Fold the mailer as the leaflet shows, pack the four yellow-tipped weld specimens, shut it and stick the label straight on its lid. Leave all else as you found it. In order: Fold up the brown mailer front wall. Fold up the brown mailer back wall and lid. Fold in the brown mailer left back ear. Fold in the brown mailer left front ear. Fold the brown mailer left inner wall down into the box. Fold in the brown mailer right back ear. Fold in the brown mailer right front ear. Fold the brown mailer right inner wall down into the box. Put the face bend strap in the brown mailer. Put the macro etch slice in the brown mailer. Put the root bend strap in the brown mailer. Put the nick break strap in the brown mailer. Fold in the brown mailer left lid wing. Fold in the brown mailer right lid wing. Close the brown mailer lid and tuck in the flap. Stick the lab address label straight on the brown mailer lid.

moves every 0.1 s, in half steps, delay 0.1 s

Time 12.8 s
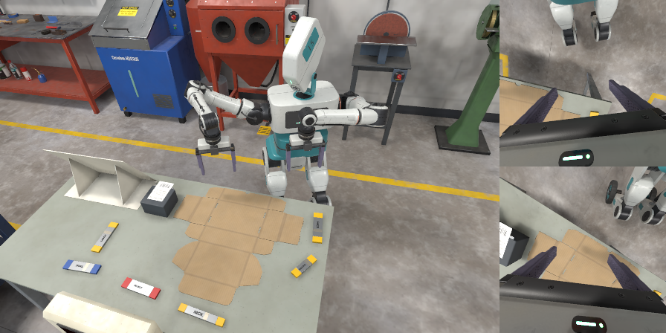C542 R443730501500600500600500509128e418667572 L538733503500600500600500509128e610679517

hold
R500496500 L500496500
R500486500e500486500 L500488500e500488500
R500474500e500472500 L500474500e500474500
R500462500e500462500 L500462500e500462500
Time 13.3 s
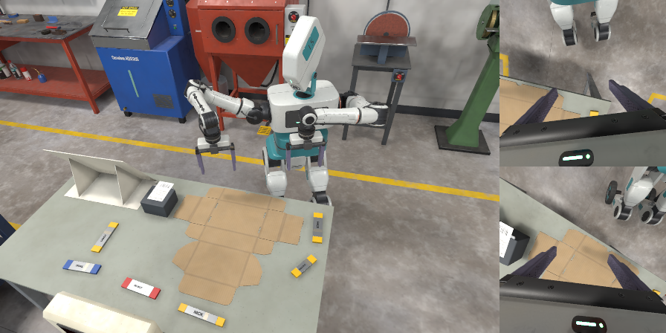C542 R443728501500600500600500509128e418666572 L538731503500600500600500509128e610678517

R500454500e500458500 L500454500e499456502
R500448500e502454501 L500448500e499454502
R500454500e502456501 L500452500e499456502
R500458500e500460500 L500458500e500460500
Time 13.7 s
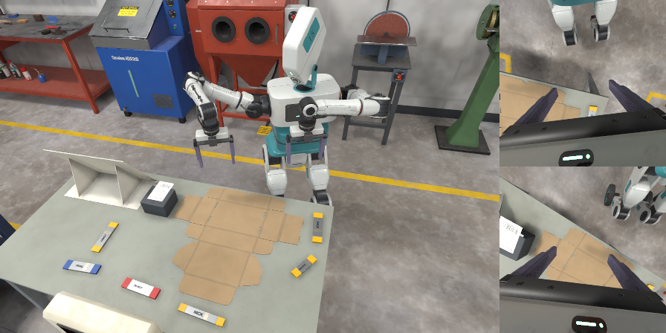C542 R443717501500600500600500509128e418657572 L538721503500600500600500509128e610668517

R500460500e500460500 L500460500e500460500
R500464500e498460499 L500462500e500460500
R500460500e500458500 L500460500e500458500
R500458500e500458500 L500460500e500458500
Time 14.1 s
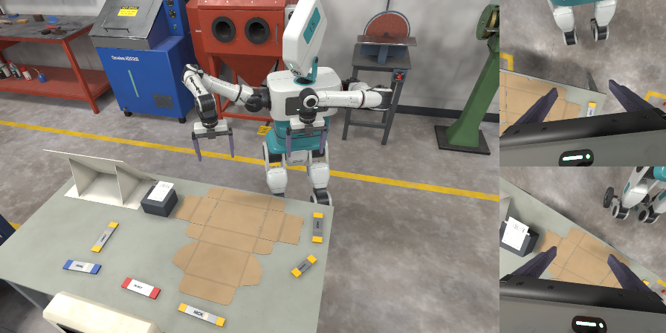C542 R443709501500600500600500509128e418648572 L538712503500600500600500509128e610659517

R500458500e500460500 L500460500e500460500
R500462500e498462499 L500462500e500462500
R500460500e500460500 L500460500e500460500
R500462500e500460500 L500460500e500460500
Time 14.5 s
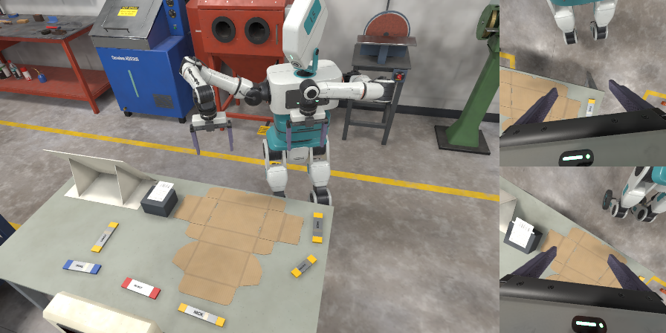C542 R443700501500600500600500509128e418639572 L538703503500600500600500509128e610650517

R500462500e500460500 L500460500e500460500
R500466500e498462499 L500464500e501462498
R500474500e496466498 L500474500e501466498
R500488500 L500488500
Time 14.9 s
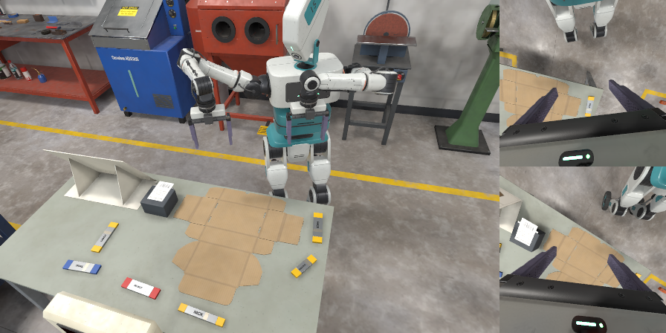C542 R443692501500600500600500509128e418630572 L538695503500600500600500509128e610642517

R500496500
hold
hold
hold
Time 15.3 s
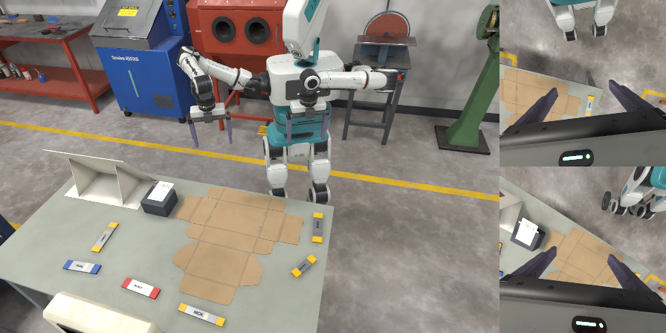C542 R443691501500600500600500509128e418628572 L538694503500600500600500509128e610639517

L528528478497466512482
L554556455494432522500
L567566445496420527500
L565564446499420530500
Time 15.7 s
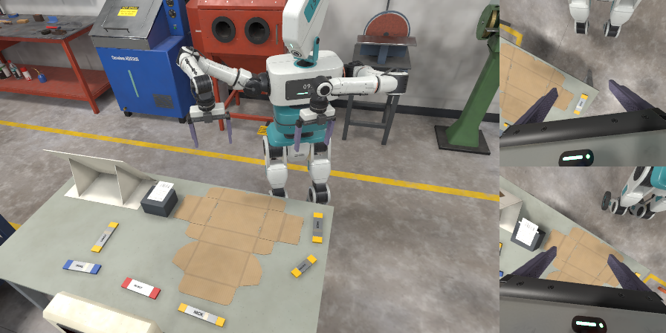C542 R443691501500600500600500509128e418628572 L545702497490599496591511541126e621643517

L564562448503422530500
L564562448507422532500
L565564446511424534500
L564562448514426535500e580552551
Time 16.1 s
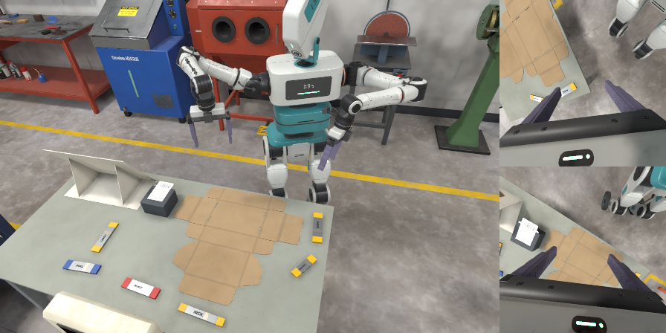C542 R443691501500600500600500509128e418628572 L559716485471595488548525584110e644655523

L560556451517432534500
L553548457517442530500
L536534470510460520500
L518518484504480511500
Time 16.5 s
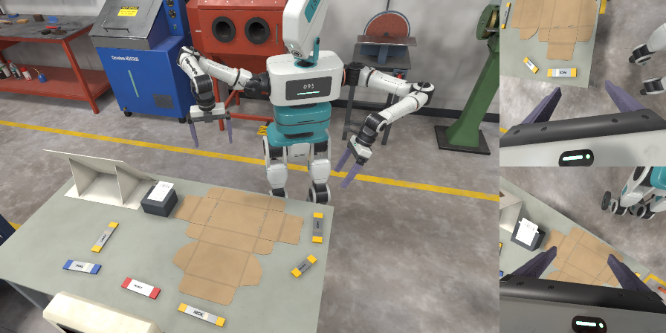C542 R443691501500600500600500509128e418628572 L571728475456588482497519598110e659667533

L505506494503492504500
hold
hold
hold
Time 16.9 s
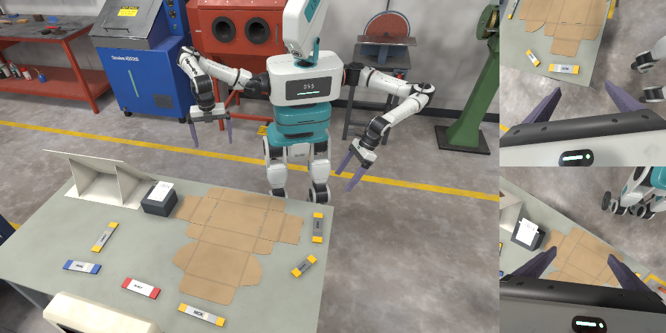C542 R443691501500600500600500509128e418628572 L573729474455587481491517598110e661669535

hold
R500500496497500501500
R502500490496502500500
R506498483491502500500
R507496477487502500500
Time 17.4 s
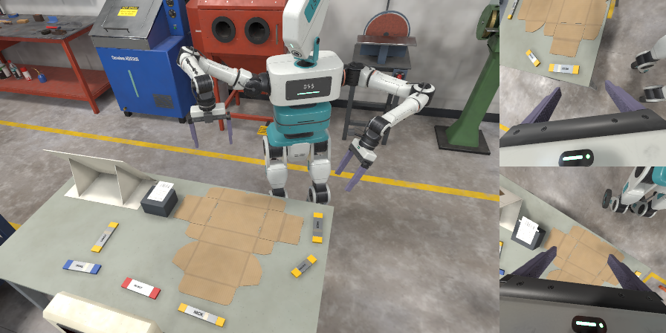C542 R443691499500600498600500509128e418628572 L573729474455587481491517598110e661669535

R508494468482504500500
R511492463480504500500e500496504
R514488456476504500500e501494507
R518484451471504500500e498500508
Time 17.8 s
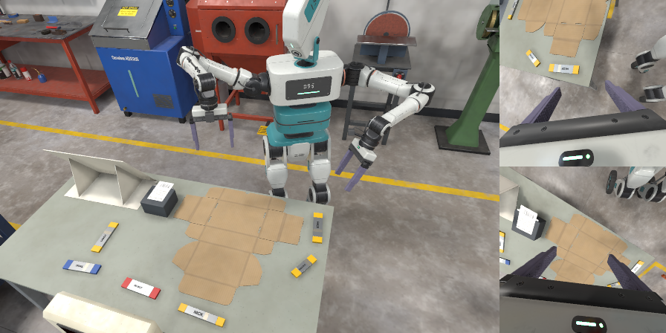C542 R445689492499599484600502506128e418628572 L572729474455587481491517598110e661668535

R524478445468504498500e498502508
R528470440465502495500e498502510
R533462438461502493500e497502512
R542452438458500491500e497504512
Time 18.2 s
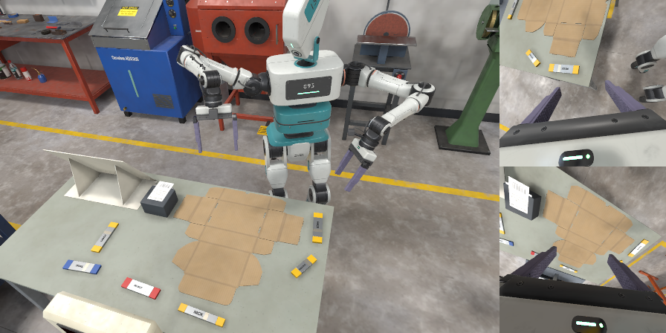C542 R450684480500592460600501503128e418628574 L573729474455587481491517598110e661668535

R553442439455498488500e497506512
R562432443454494485500e497506512
R572420450452490484500e498504514
R582412461451486482500e498504514
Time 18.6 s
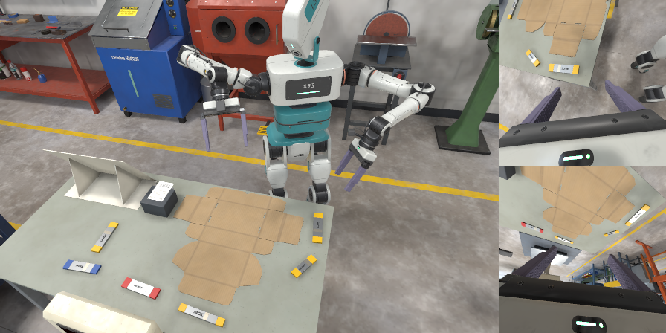C542 R462670467509573432600493506128e418628576 L573729474455587481491517598110e661668535

R593404475451482477500e495506515
R605396492451476473500e495508515
R612392510453470473500e495510515
R602390523449464483500e493516514
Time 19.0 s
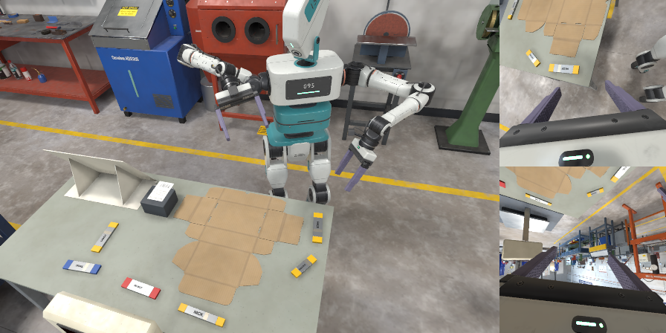C542 R484649463531541414595482525128e417628579 L572729474455587481491517598110e661668535

R560390519438464506500e488526516
R504406502432472532500e482536516
R465424490430484547500e482540511 L500500500
R454438490429492553500e482540509
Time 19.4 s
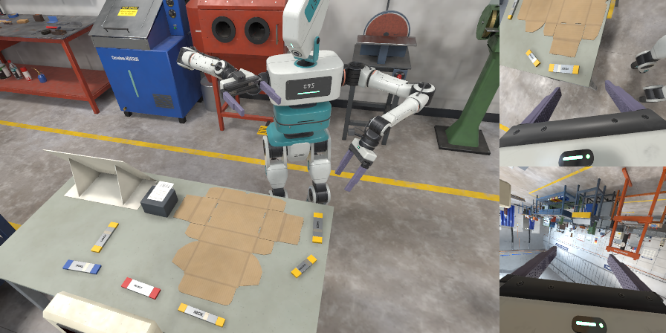C542 R492627465549506413586512550128e415632583 L573729474455587481491517598110e661668535

R458446496430496556500e483540508
R460454501429500557500
R464464505429502557500
R471472511430504560500e484548497
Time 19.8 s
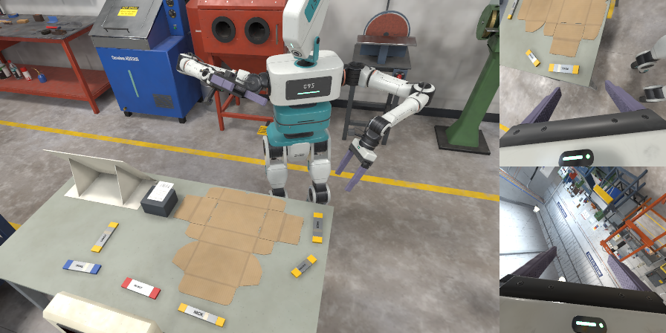C542 R483616465554483418567568530128e412640585 L573729474455587481491517598110e661668535

R480476519425506562500e488540497
R494474537415504564500e489542495
R510472560404500568500e488548492
R523484579396496571500e490548489
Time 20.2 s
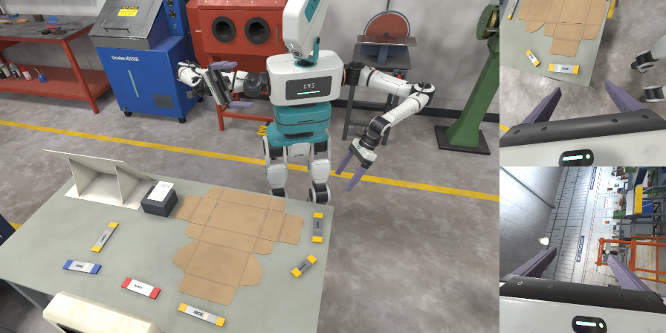C542 R480610471565465432526594477128e409649585 L573729474455587481491517598110e661668535

R532510588394494570500e493542488
R536540588397490569500e494538480
R539566587399486570500e495536473
R553590595406476569500e497530470
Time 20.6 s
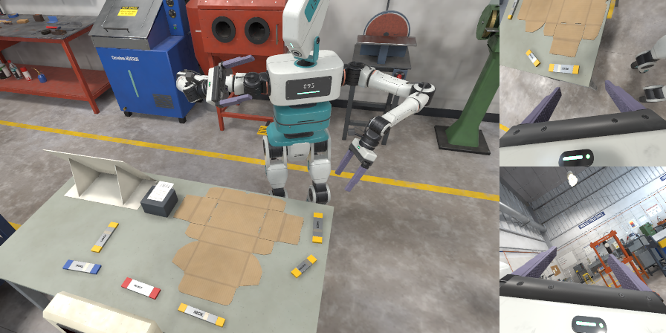C542 R487615490588466466487552415128e408659582 L573729474455587481491517598110e661668535

R575606613423462566500e497522468
R585616621442456568500e498514466
R572624615454458571500e501508465
R544630595458464571500
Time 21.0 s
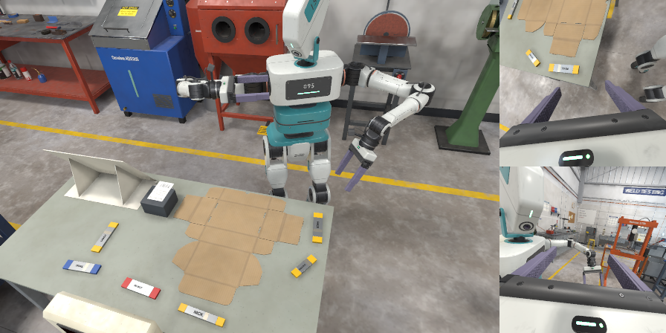C542 R503638514600506502502495400128e407664576 L573729474455587481491517598110e661668535

R516630569458470571500
R493622543457476568500
R472604509453482562500
R457580473446490554500
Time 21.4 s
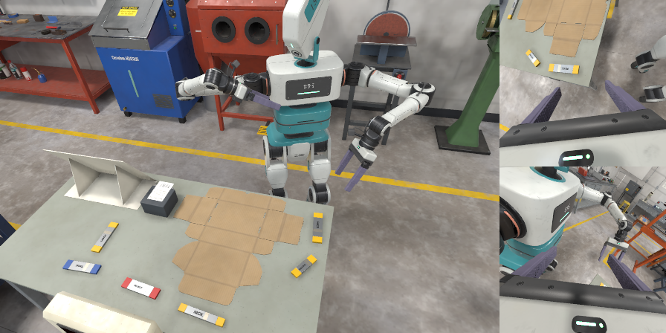C542 R506665527582557511531473409128e408664570 L573729474455587481491517598110e661668535

R449556448443494546500
R443536433444494540500
R441520428447496537500
R440510430450498536500
